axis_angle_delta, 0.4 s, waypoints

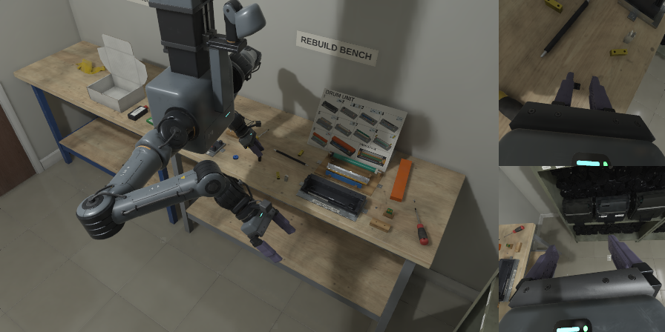R 484 -380 423, 77 0 -64, 0 -100 0, 94. L 97 350 61, 59 14 -80, 23 -97 0, 32. Base. Camera 690 -1013 1316, -32 67 -67, 91 42 -2

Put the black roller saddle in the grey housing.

right position: 0.0 0.0 0.0
left position: 0.1 0.6 -3.4; rotation: 0.21 0.17 -0.96 1.7
